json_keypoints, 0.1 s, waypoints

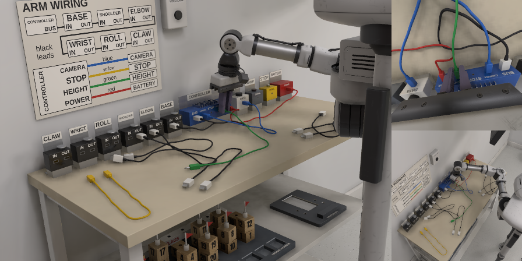R 782 -115 53, 19 1 -98, -2 100 0, 13. Base. Camera -255 920 460, 72 -63 -31, -67 -74 -6
{"arm": {"points": [759.6, -115.8, 171.2, 782.1, -131.4, 53.2, 781.6, -98.5, 53.3]}, "base": [0.0, 0.0, 0.000]}

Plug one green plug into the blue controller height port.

{"arm": {"points": [757.6, -113.6, 171.3, 780.8, -123.4, 53.6, 780.7, -103.4, 53.6]}, "base": [-0.6, -0.3, -0.001]}
